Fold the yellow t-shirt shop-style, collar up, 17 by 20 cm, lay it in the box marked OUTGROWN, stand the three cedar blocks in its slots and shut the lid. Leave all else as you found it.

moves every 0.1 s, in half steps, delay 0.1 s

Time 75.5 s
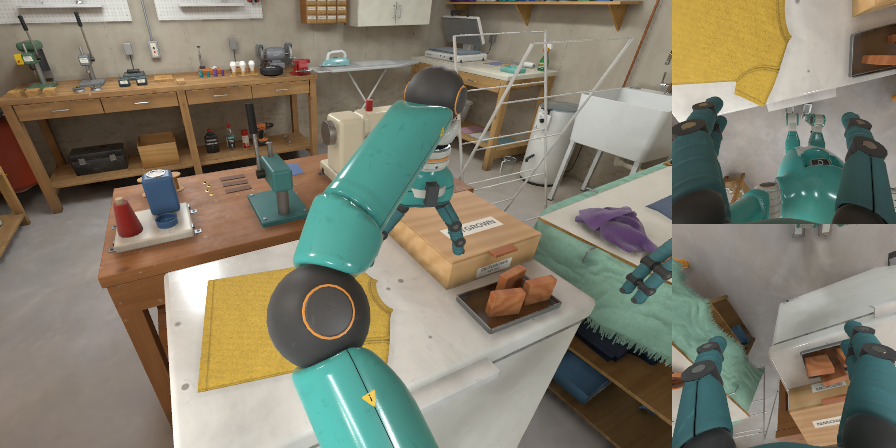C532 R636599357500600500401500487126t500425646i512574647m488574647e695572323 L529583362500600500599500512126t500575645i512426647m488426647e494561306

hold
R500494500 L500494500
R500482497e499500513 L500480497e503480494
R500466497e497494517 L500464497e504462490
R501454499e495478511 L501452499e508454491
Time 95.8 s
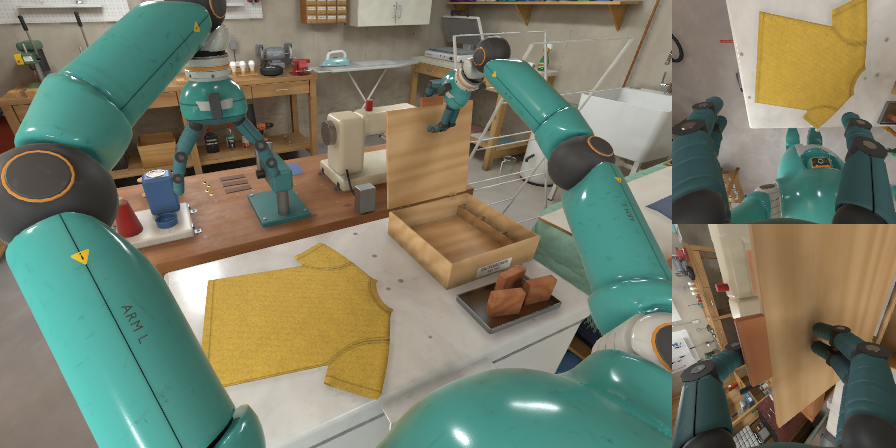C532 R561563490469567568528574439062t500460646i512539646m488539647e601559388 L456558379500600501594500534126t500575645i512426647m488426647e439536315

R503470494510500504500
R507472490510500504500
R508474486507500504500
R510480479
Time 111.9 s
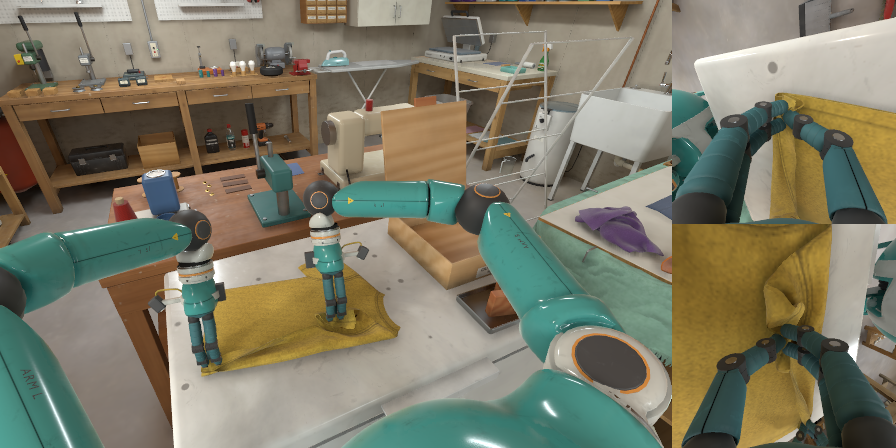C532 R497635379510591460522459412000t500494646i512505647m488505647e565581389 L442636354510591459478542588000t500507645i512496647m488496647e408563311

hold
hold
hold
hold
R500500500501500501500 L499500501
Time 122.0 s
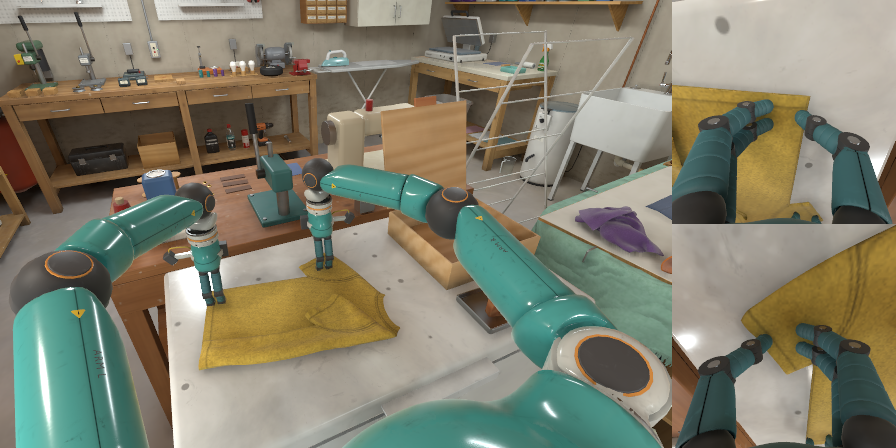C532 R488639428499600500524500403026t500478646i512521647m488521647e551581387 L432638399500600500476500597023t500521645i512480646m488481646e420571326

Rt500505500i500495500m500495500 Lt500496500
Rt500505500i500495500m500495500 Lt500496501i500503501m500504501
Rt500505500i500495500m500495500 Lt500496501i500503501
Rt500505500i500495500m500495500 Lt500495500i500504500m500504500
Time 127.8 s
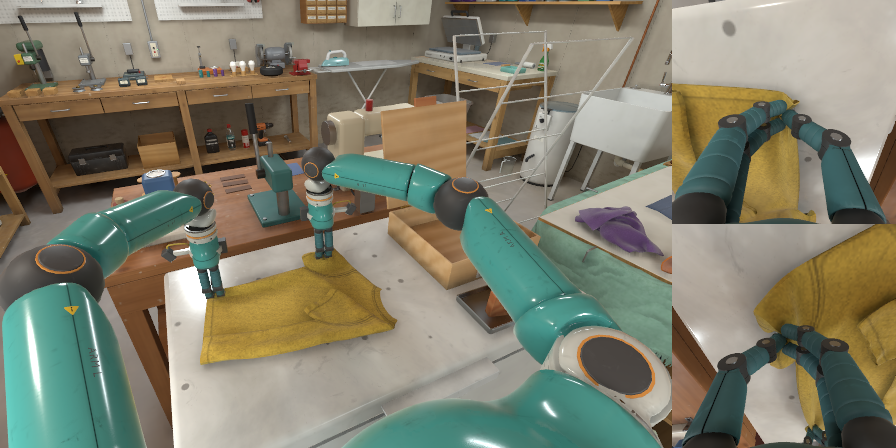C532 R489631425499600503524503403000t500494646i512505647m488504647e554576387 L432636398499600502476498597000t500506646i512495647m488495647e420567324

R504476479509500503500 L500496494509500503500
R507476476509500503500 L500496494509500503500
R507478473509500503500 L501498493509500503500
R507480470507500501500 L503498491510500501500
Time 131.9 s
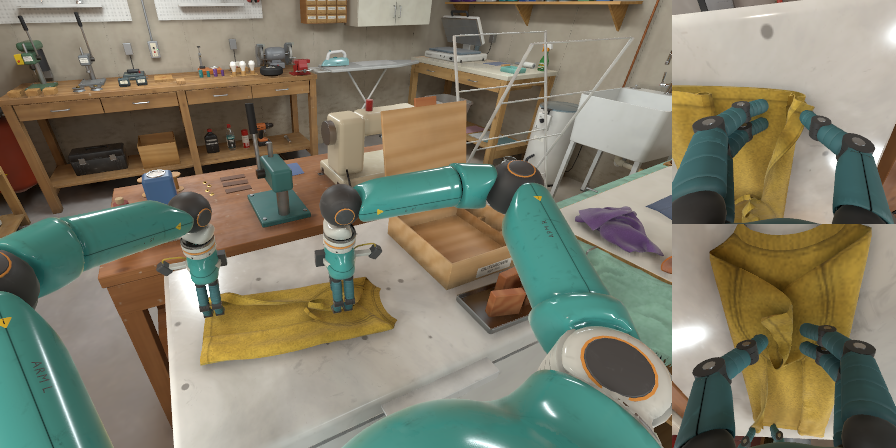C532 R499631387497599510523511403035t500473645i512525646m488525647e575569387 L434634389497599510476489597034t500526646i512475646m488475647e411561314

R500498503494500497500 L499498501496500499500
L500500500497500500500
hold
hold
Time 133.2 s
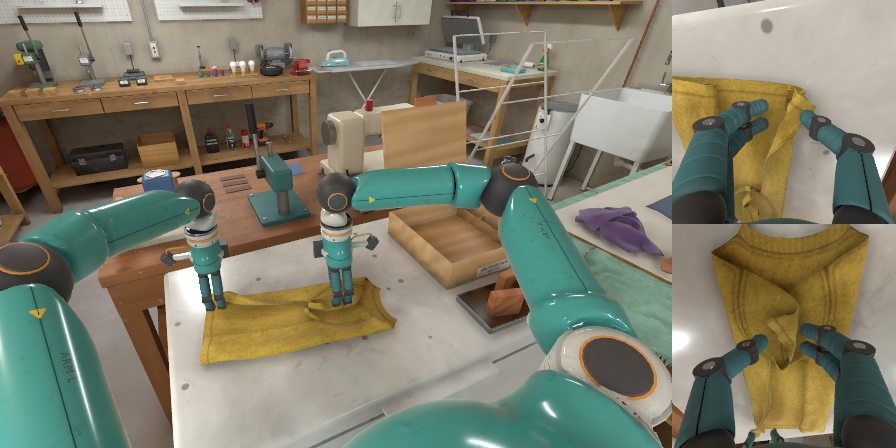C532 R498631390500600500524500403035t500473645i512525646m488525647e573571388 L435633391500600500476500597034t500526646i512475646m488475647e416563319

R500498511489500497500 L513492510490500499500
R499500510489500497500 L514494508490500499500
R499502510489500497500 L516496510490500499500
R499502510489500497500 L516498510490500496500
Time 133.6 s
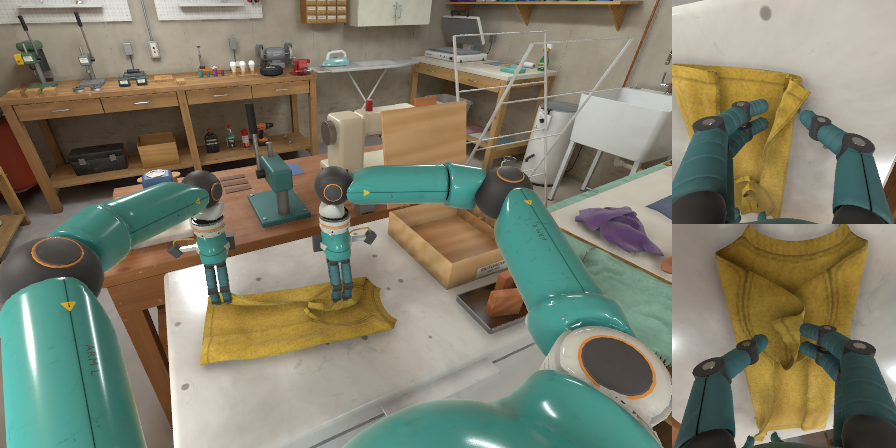C532 R498630392502600492524491403035t500473645i512525646m488525647e571572388 L438631393501600493476507597034t500526646i512475646m488475647e421565324

R499502510490500499500 L517500508490500496500
R499504510491500497500 L520502508491500497500
R497504509490500496500 L523502508490500499500
R497506509489500497500 L521502507490500499500
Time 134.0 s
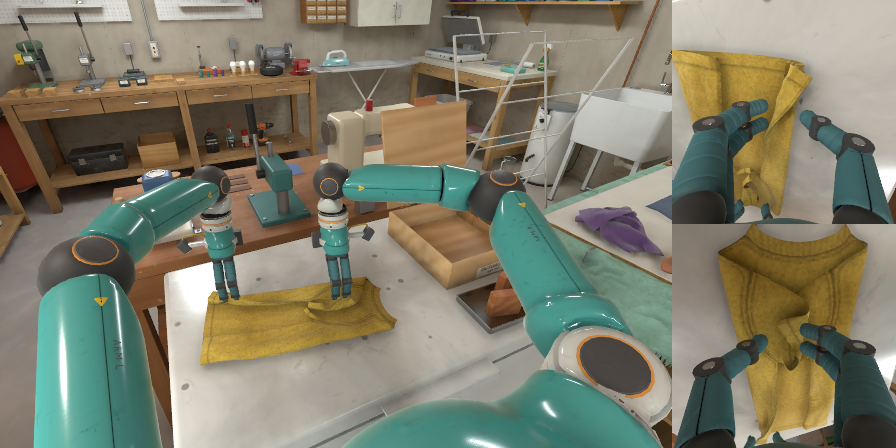C532 R498631394504599484523483404035t500473645i512525646m488525647e569574388 L442631394504599486476515596034t500526646i512475646m488475647e427568329

R499508507490500499500 L520502505491500497500
R499508504490500499500 L518504504491500497500
R500510503490500496500 L514508500490500499500
R501512499490500496500 L510510496490500499500
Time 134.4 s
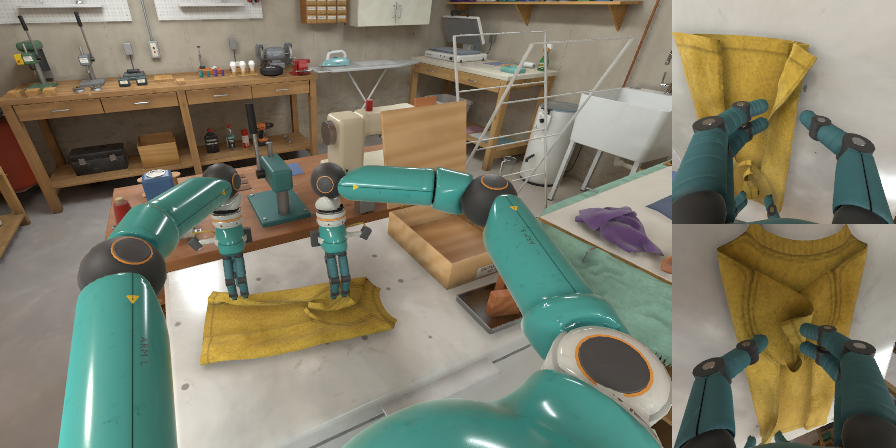C532 R497632396505597476523475406035t500473645i512525646m488525647e566577389 L447631395505598479477522595034t500526646i512475646m488475647e434572334

R501512493490500499500 L507512487491500497500
R503508489491500497500 L504512482491500497500
R505504480494500497500 L494508477
R507500470496500499500 L487504476496500499500
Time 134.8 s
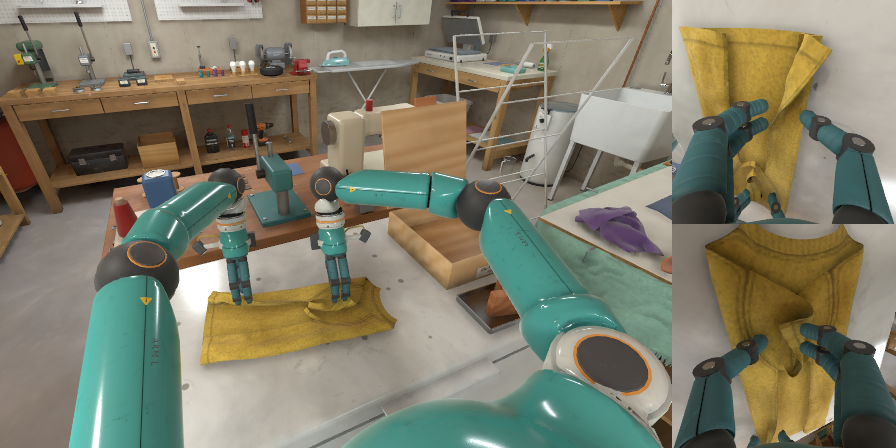C532 R498635394508595469523468408035t500473645i512525646m488525647e565579389 L448634393507596472477529593034t500526646i512475646m488475647e436574335

R508498469 L481500476e474482484
R508498469 L481500476e471482481
R507496470e514490500 L480500478
R507496470e514490500 L480500478
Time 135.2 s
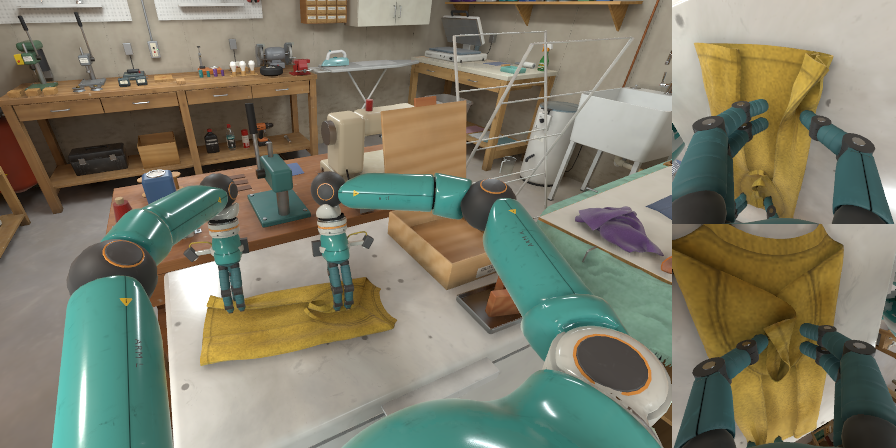C532 R500635388508594467522466409035t500473645i512525646m488525647e567579389 L445634388507595470477531592034t500526646i512475646m488475646e430571332

R507496470e514494500 L481500479
R508498469e514496500 L481500479
R507498470 L481500479
R507500470 L483502478
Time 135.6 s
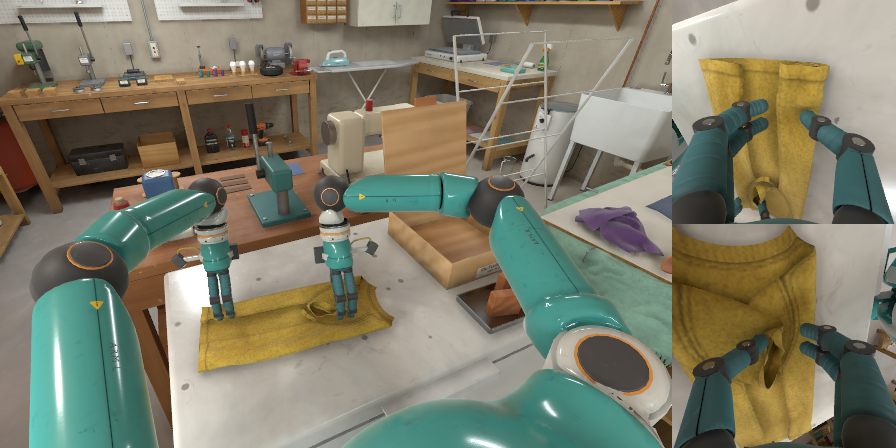C532 R501634381508594467522466409035t500473645i512525646m488525647e570577389 L441634383507595470477531593034t500526646i512475646m488475646e424569327

R507500470 L481502476
R507500470 L483500478
R508500472 L485500478
R508500474 L487502479
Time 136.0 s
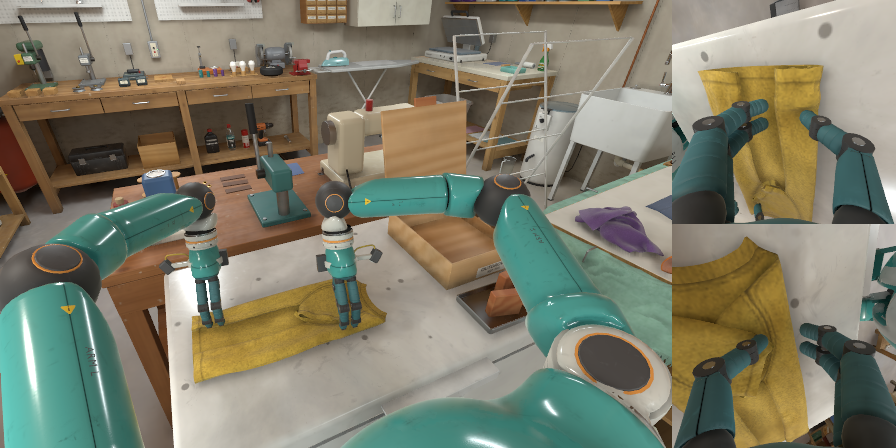C532 R503634375508594467522466409035t500473645i512525646m488525647e572576389 L437634378507595470478531593034t500526646i512475646m488475647e419567323

R504500479 L490502485
R503500483 L493502487
R503500489 L496500490
R503498494 L497500494
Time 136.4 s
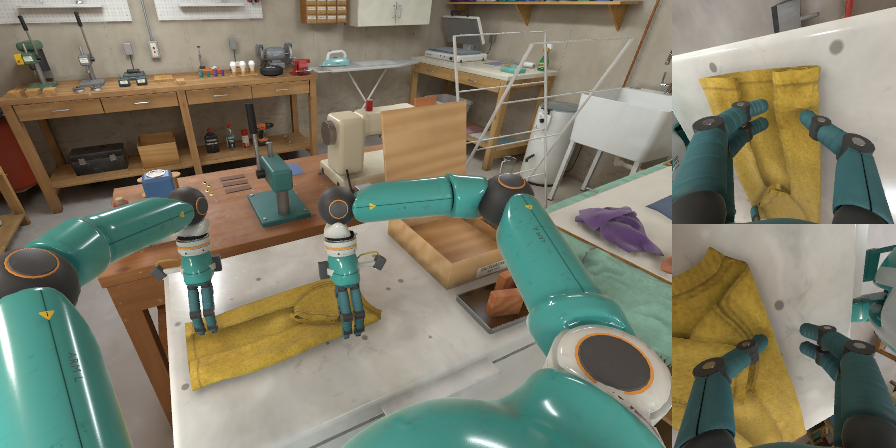C532 R504634370508594467522466409035t500473645i512525646m488525647e574576389 L435635374507595470477530593034t500526646i512475646m488475647e415566320

L500500497
R500500500
hold
hold
R499498499 L500494500t500499500m500501500
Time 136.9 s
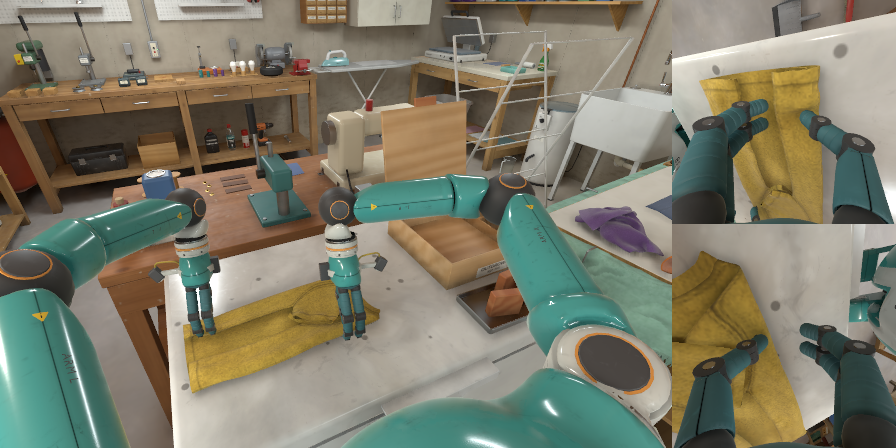C532 R504634369508594467522466409035t500473645i512525646m488525647e574576389 L434635374507595470477531593034t500526646i512475646m488475647e414566319

R500492497 L500486500t500493498i500505499m500505499
R501486496 L500476500t500496500i500503500m500503500
R501480496 L500468500t500495498i500504499m500504499
R501474496 L501470501501494501500t500489497i500509498m500509498
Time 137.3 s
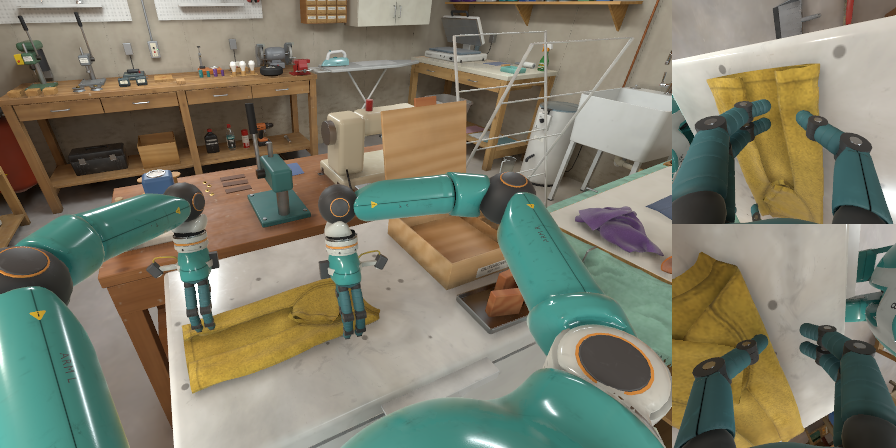C532 R504632368508594467522466409035t500473645i512525646m488525647e574575389 L434631373507595470477531593027t500522645i512478646m488478646e415565319

R503472497 L504476501503488503500t500498500i500501500m500501500
R510474498506498503500 L510480501507482504500t500495499i500504499m500504499
R516474498513496504500 L517480505510476507500t500506502i500497501m500496501
R525474500516496504500 L528480508510474507500i500497501m500497501
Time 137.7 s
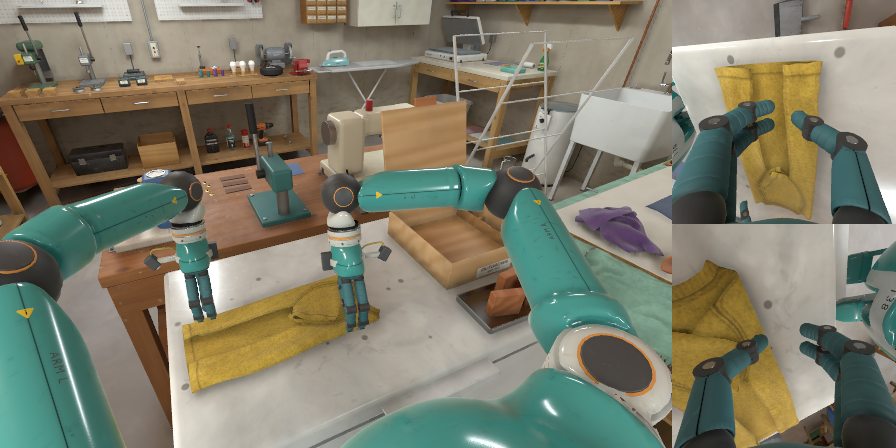C532 R506626368507595470524469408035t500473645i512525646m488525647e576572388 L436626374508596475467526591017t500516643i512482645m488482645e414561317

R535476504516496504500 L538480509510472507500
R544478503514496505500e551474485 L547484512511472508500
R550480503514496505500 L553486515513472507500
R557482505516496504500 L557488516513472507500e526474505
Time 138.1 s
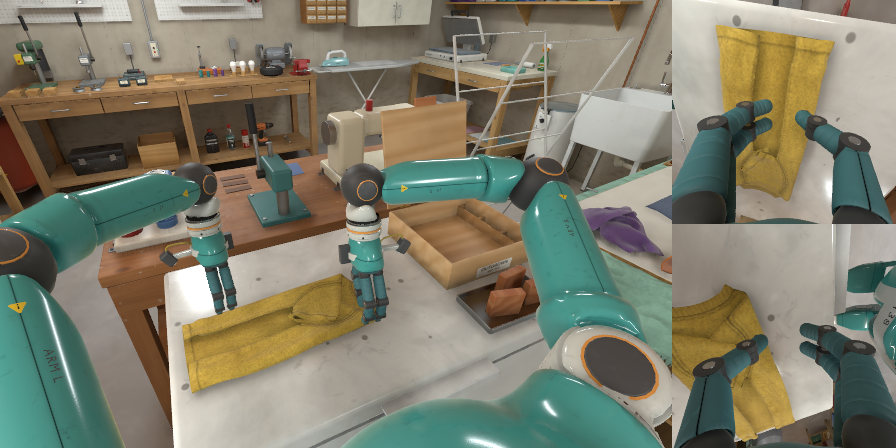C532 R514621369504598482527481406035t500473645i512525646m488525647e584567386 L444622376506599484448516584025t500521645i512479646m488479646e416556316

R558482506516496504500 L558488517511472508500e531472508
R559486505516496504500 L558492517510472507500e533476509
R557486505516496504500 L557494516511472505500
R554488505514494503500 L553498515510472507500
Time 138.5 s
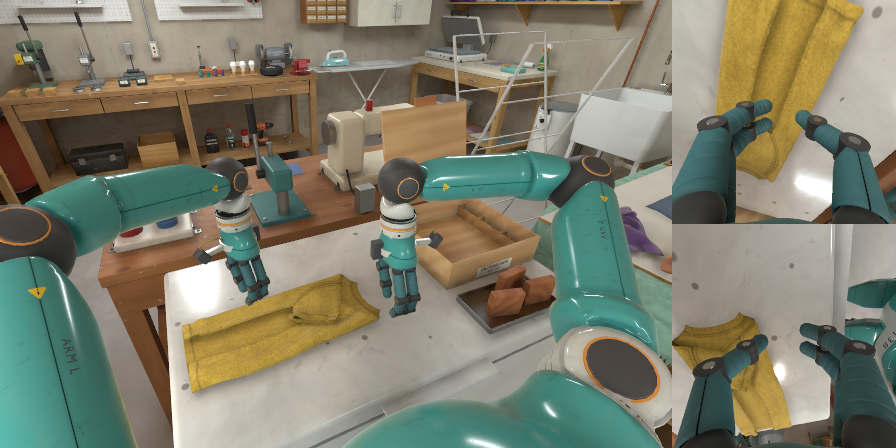C532 R526618370501600494531494405035t500473645i512525646m488525647e598564381 L457620380503600494430506572025t500522645i512479646m488479646e422551317

R551488505510494501500 L550498515509470505500
R548490508504496501500 L548500513506470503500
R547490509500496500500 L546500513501470501500
R547490512500494500500 L544502515500468500500
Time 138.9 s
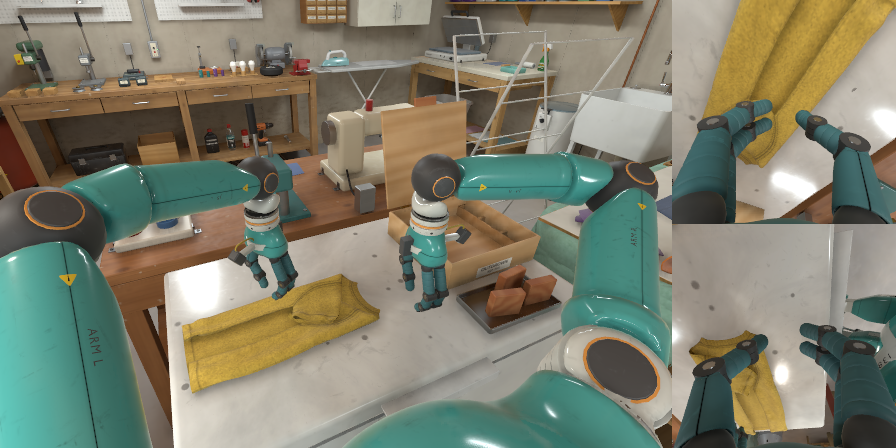C532 R537615372499600500534500406035t500473645i512525646m488525647e610564375 L468620383500600500416500555025t500522645i512479646m488479646e429548320

R547492512500494500500 L544502515500468500500
R547492512500494500500 L546504513500470500500
R544494512 L546504513500470500500
R538496512499496499500 L546506513500468500500
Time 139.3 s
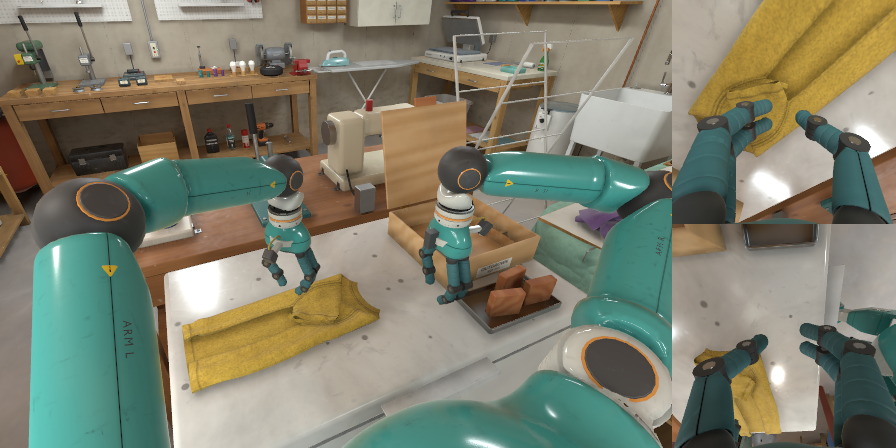C532 R547613374499600500538501408035t500473645i512525646m488525647e620566369 L478621386500600499406500534025t500522645i512479646m488479646e438547324

R533496512499496499500 L544506515501468499500
R526496511500496500500 L544506515501470499500
R521498507 L544506512500470500500
R516500504 L546508513500468500500
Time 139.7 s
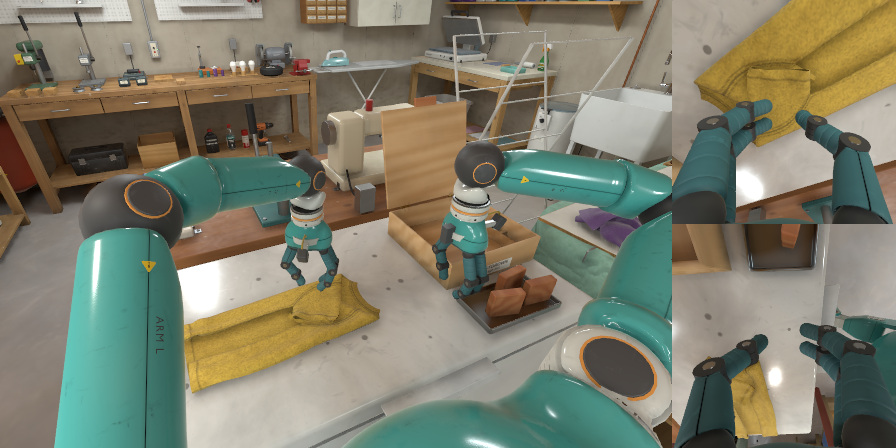C532 R554612376499600500541500409035t500473645i512525646m488525647e626567364 L487622389500600500401500511025t500522645i512479646m488479646e446548328

R509500503 L546510516500468500500
L546510516500468500500
L546512513500470500500
L544514515500472500500
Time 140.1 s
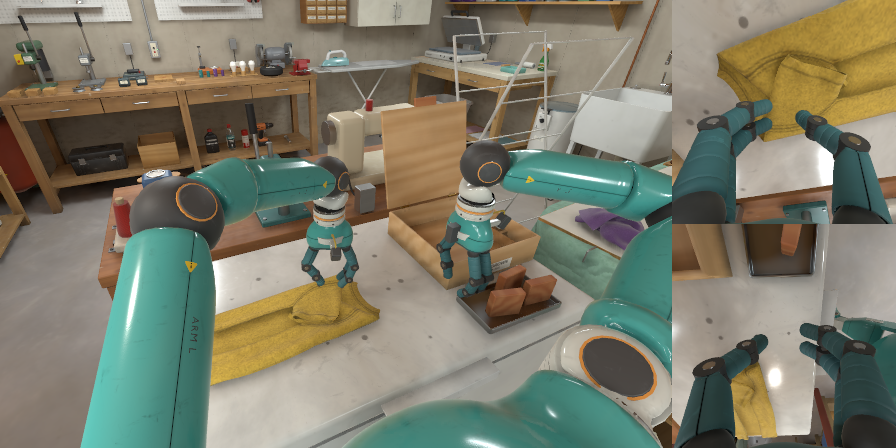C532 R556612377500600500541500409035t500473645i512525646m488525647e628567362 L497624392500600500401500486025t500522645i512479646m488479646e456550331

L541518515500472500500
L537522513501476501500
L531524514501480499500
L524522509501484499500
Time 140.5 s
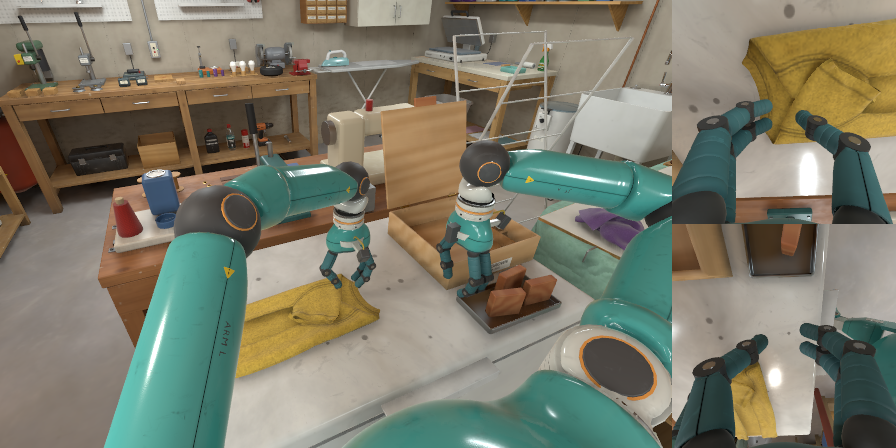C532 R555612377500600500541500409035t500473645i512525646m488525647e628567362 L506628395500600500405499468025t500522645i512479646m488479646e465555334

L519518507500488500500
L514510505500492500500
L507506504500494500500
hold
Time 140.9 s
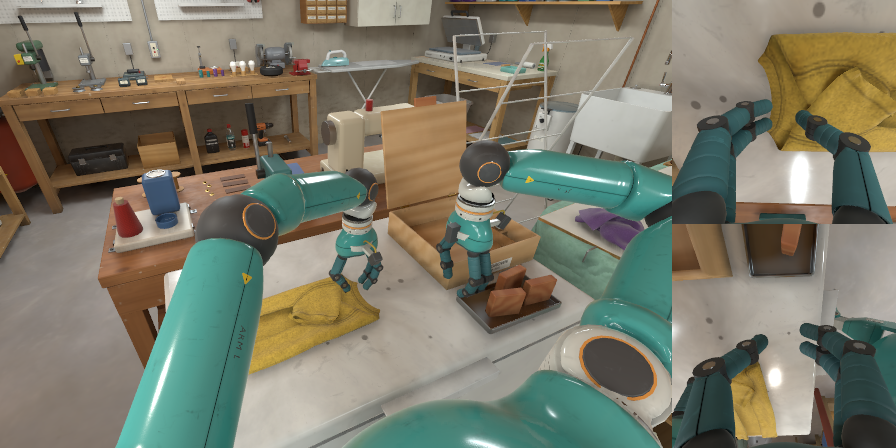C532 R555612377500600500541500409035t500473645i512525646m488525647e628567362 L509631397500600500409500459025t500522645i512479646m488479646e470558336

L500502500
hold
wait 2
L499504499500500503500
L496508496499500504500
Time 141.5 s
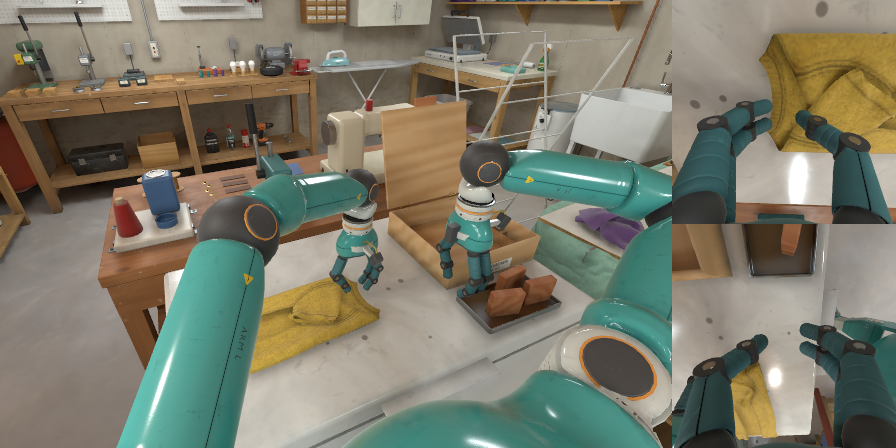C532 R555612377500600500541500409035t500473645i512525646m488525647e628567362 L509632397500600500409500459025t500522645i512479646m488479646e470559336

L494512494497500506500
L494514494496500507500
L493516493496500507500
L491516495497500509500
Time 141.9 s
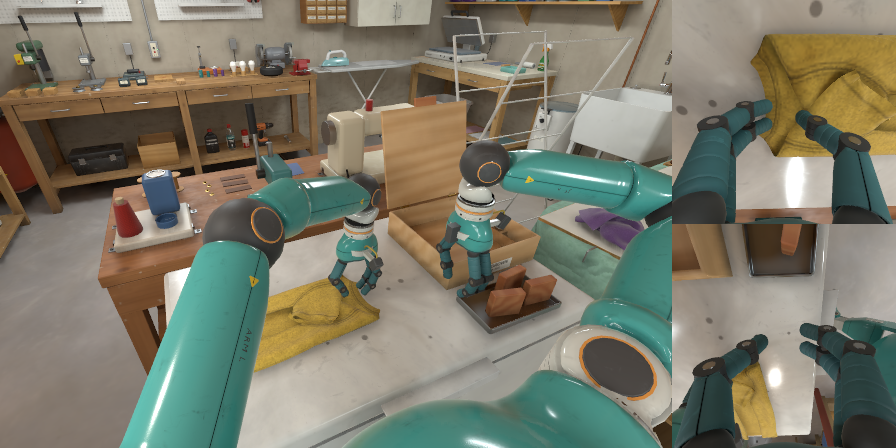C532 R555612377500600500541500409035t500473645i512525646m488525647e628567362 L508634396495600498409495459025t500522645i512479646m488479646e471560336

L491516495497500509500
L494514494496500507500
L494512494496500507500
L496508496
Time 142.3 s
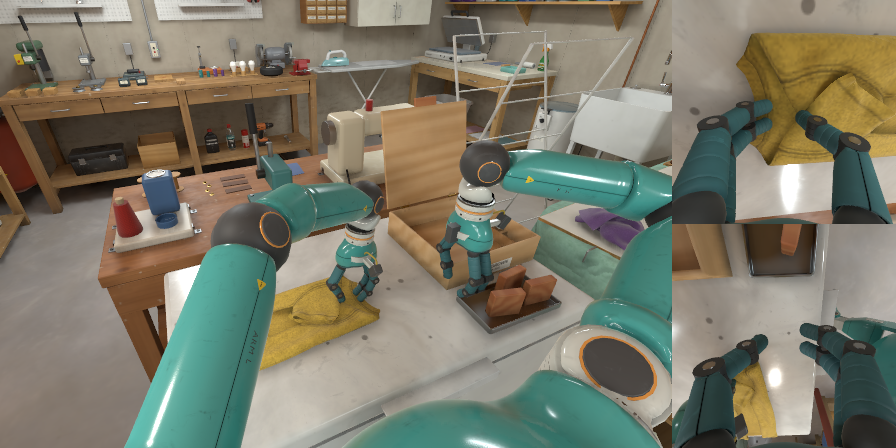C532 R555612377500600500541500409035t500473645i512525646m488525647e628567362 L506638394489599495410488459025t500522645i512479646m488479646e473561337

L497506497500500503500
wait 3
Li500499501
Lt500496501i500504501m500504501
L500504500
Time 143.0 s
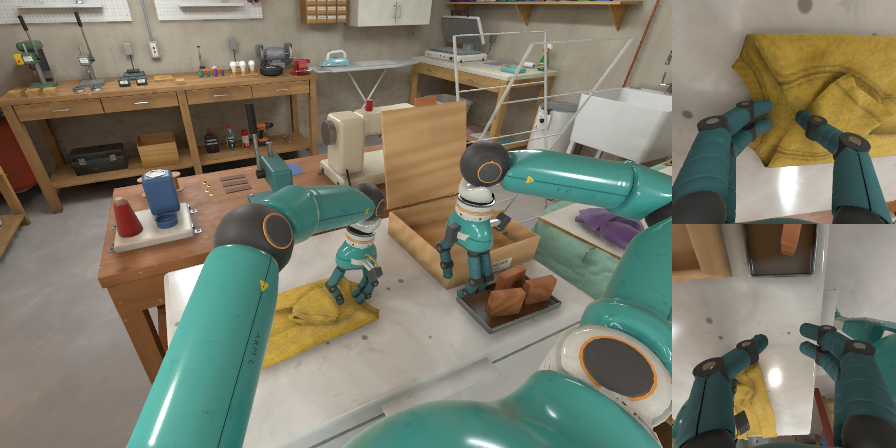C532 R555612377500600500541500409035t500473645i512525646m488525647e628567362 L506638394488599495410487459025t500521645i512479646m488479646e474562337

L500506500t500495500i500505500m500505500
Lt500494500i500505500m500505500
Lt500494500i500505500m500505500
Lt500494500i500504500m500505500
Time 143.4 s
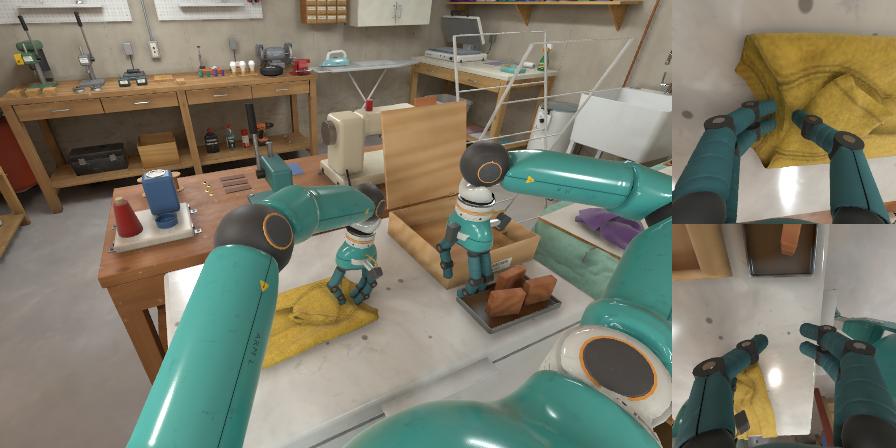C532 R555612377500600500541500409035t500473645i512525646m488525647e628567362 L506639394488599495410487459014t500516646i512485646m488485646e474562337

Lt500494499i500504500m500505500
Lt500494499i500504500m500505500
Lt500494499i500504500m500505500
Lt500495500i500505500m500505500
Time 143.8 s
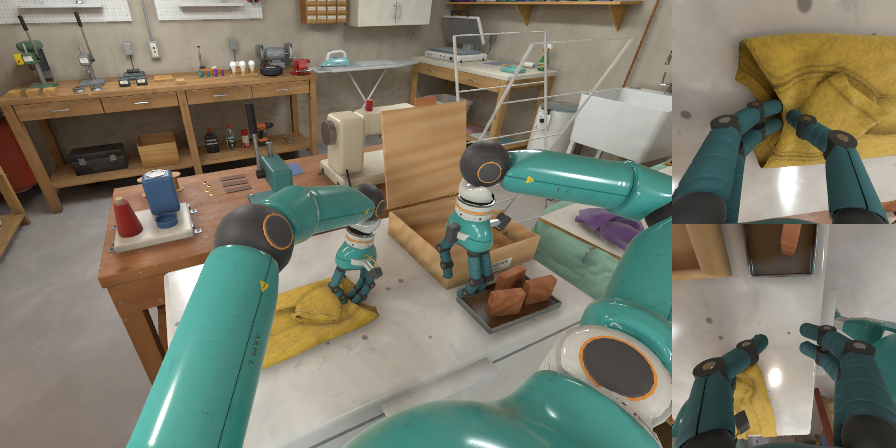C532 R555612377500600500541500409035t500473645i512525646m488525647e628567362 L506639394487599495410486459003t500510646i512490646m488491647e474562337

Lt500497500i500505500m500505500
Lt500501500i500505500m500506500
Li500506500m500507499
Lt500497499i500502499m500503499
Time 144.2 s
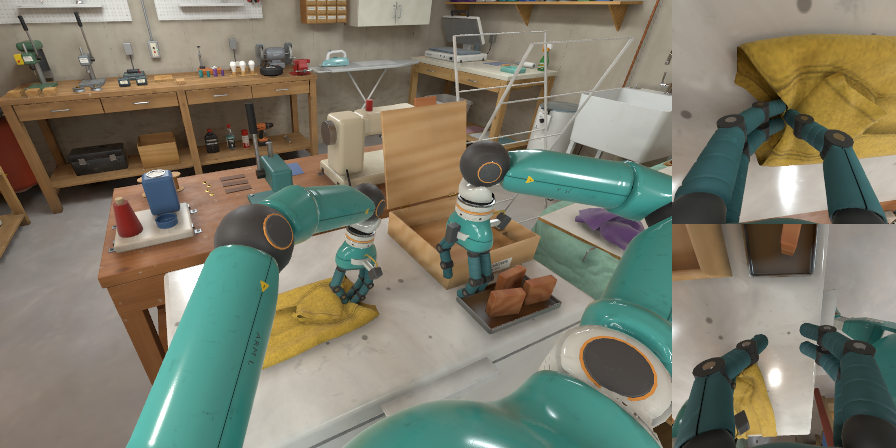C532 R555612377500600500541500409035t500473645i512525646m488525647e628567362 L506638394487599495410486459000t500509646i512494647m488494648e474562337

Lt500487495i500507496m500508495
Lt500479490i500513493m500514492
Lt500476487i500517491m500518490
Li500516491
hold
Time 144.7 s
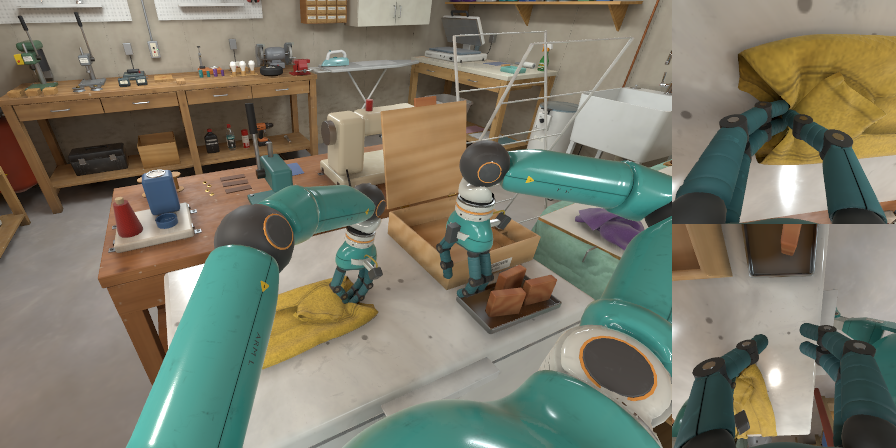C532 R555612377500600500541500409035t500473645i512525646m488525647e628567362 L506639394487599495410486459000t500506645i512497646m488496647e474562337

hold
L500500500
L499496499
L499488499
L499480499500500497500
L496474499501500496500
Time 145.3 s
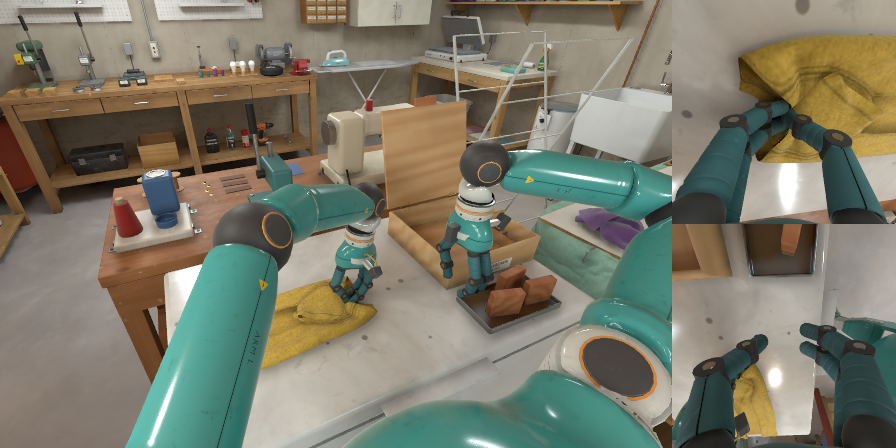C532 R555612377500600500541500409035t500473645i512525646m488525647e628567362 L506637394487599495410486459000t500506645i512497646m488496647e474561336

L494472497501500496500e493474490
L494470497501500496500e491474489
L496470499501500496500
L494474497503500494500
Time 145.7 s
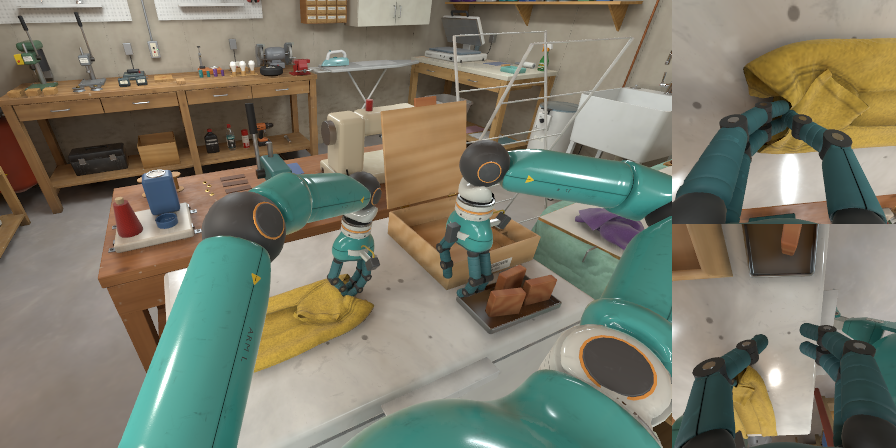C532 R555612377500600500541500409035t500473645i512525646m488525647e628567362 L505631393490599496409489459000t500506645i512497646m488496647e472556335

L494478497
L496484499
L497490500500500497500
hold
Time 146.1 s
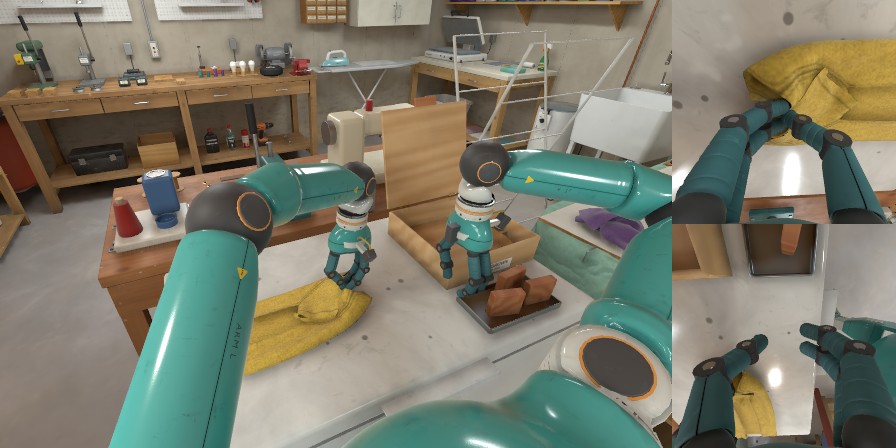C532 R555612377500600500541500409035t500473645i512525646m488525647e628567362 L504627393493600497409492459000t500506645i512497646m488496647e469553333

hold
hold
hold
L499498499
L494494497501500499500
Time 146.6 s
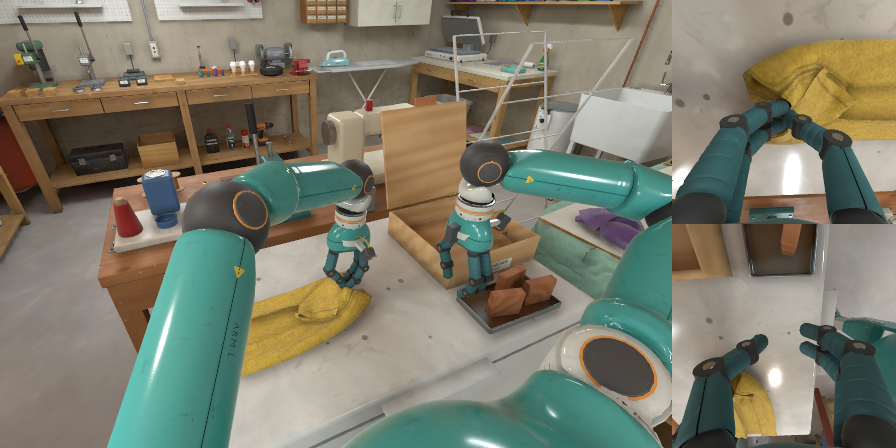C532 R555612377500600500541500409035t500473645i512525646m488525647e628567362 L503626393494600497409493459000t500506645i512497646m488496647e468553333

L490490496503500494500
L487488493504500493500
L483482492504500490500
L479478490505500489500
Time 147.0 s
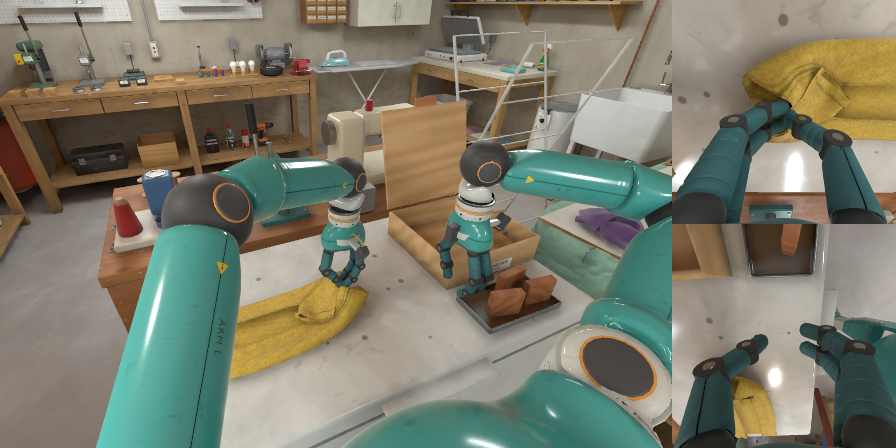C532 R555612377500600500541500409035t500473645i512525646m488525647e628567362 L501624392498600499409498459000t500506645i512497646m488496647e464550331

L470474488507500484500
L466472484507500481500
L461470482508500480500
L459472482510500479500
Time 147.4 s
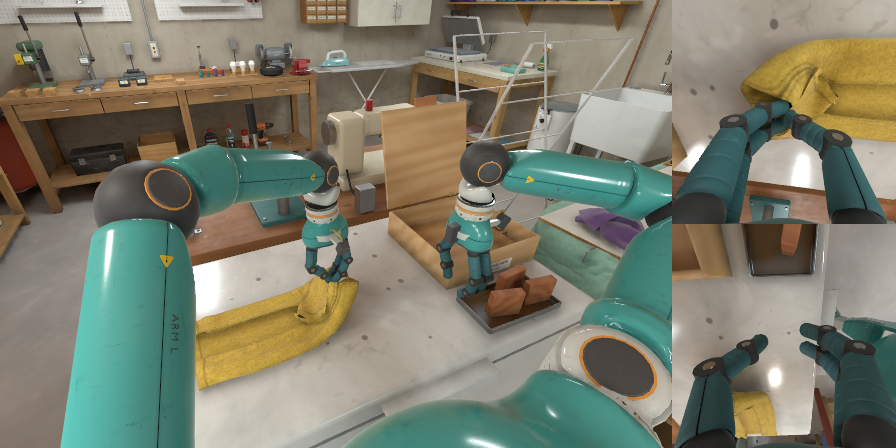C532 R555612377500600500541500409035t500473645i512525646m488525647e628567362 L495618389510599504409511459000t500506645i512497646m488496647e452544326

L457474481510500479500
L454478478511500477500
L453482477509500476500
L452486478509500476500
